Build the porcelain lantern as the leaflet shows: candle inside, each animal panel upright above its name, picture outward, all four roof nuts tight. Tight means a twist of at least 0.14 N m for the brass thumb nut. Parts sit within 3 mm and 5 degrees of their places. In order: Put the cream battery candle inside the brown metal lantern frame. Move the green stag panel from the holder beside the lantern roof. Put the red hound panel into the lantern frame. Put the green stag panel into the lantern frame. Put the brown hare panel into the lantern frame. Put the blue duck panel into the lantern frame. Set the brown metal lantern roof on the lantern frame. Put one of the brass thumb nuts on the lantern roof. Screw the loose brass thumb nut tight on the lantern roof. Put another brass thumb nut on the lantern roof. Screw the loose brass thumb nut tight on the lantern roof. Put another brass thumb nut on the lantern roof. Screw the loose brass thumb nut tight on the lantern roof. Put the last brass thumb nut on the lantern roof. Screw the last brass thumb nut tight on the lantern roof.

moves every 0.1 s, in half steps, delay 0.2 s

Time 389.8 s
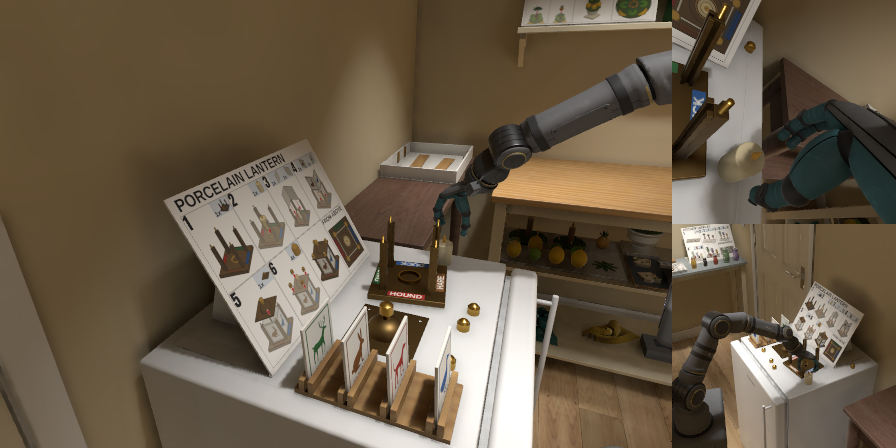C524 R557592455501600500444500583054t513506605i518572605m503573605e641511409

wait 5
R502498501
hold
hold
R499510502
R494520501
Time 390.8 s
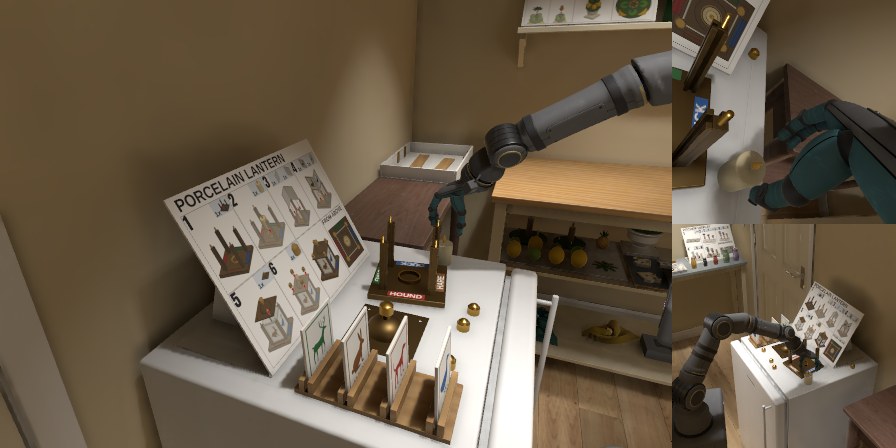C524 R557592455500600499443500582054t513506605i518572605m503573605e641512409

R494532501
R496538502
R499540502
R500540503
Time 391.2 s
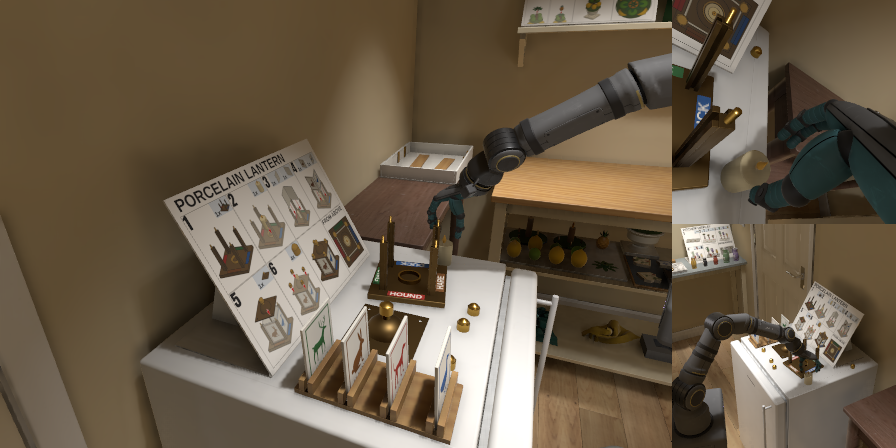C524 R556595455500600499443500582054t513506605i518572605m503573605e638514409

R502540501
R502536501502498501500
R502526501
hold
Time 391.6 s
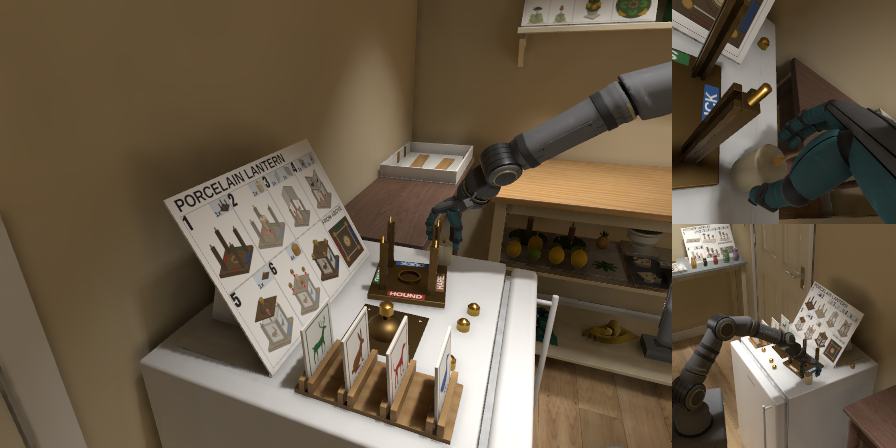C524 R556602455500600499443500582054t513506605i518572605m503573605e636516409

hold
hold
hold
Rt500505500i500496500m500495500
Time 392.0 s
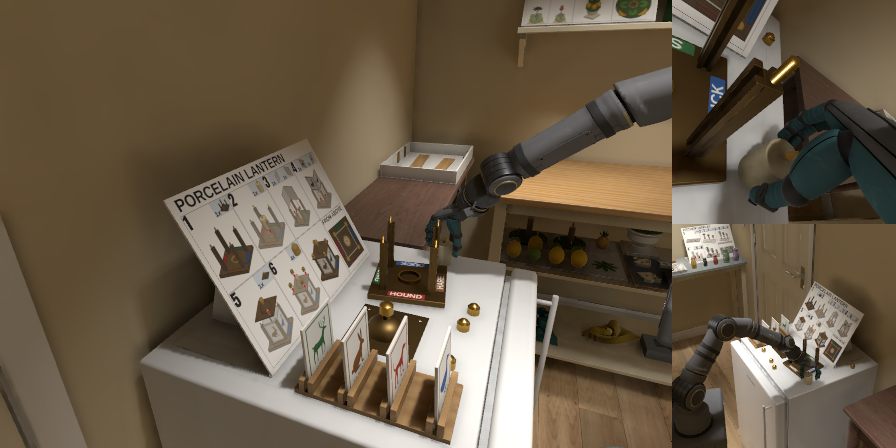C524 R556605455499600500442499582054t513506605i518572605m503573605e635517408

hold
Ri500496500m500495500
Rt500504500i500495500m500495500
Rt500504500i500495500m500495500
Rt500504500i500495500m500495500
